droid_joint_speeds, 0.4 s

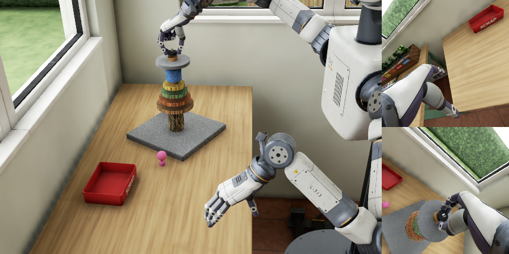R joints 126 61 -111 99 80 -74 51, 593 -351 347, 0 0 -100, 98 -22 0, 29, tips 15 24 124, 24 68 125, 6 67 125, -10 41 66, -21 39 60. L joints 19 46 -3 126 41 -96 27, 492 320 162, 0 0 -100, -100 0 0, 96, tips 15 12 123, 21 -106 124, 4 -106 125, -13 -107 122, -28 -104 102. Torso joints 607. Base. Camera 658 1204 958, -7 -86 -51, -99 10 -3

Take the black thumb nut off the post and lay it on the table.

[-0.05, 0.08, 0.07, -0.05, 0.17, 0.15, -0.47, 0.89, 0.004, 0.049, -0.018, -0.004, -0.024, -0.009, 0.000, -0.022, -0.010, 0.000, 0.000, -0.012, 0.002, 0.001, -0.011, 0.00, 0.00, 0.00, 0.00, 0.00, 0.00, 0.00, 0.00, 0.000, 0.000, 0.000, 0.000, 0.000, 0.000, 0.000, 0.000, 0.000, 0.000, 0.000, 0.000, 0.000, 0.000, 0.000, 0.000, 0.000, 0.000, 0.000]
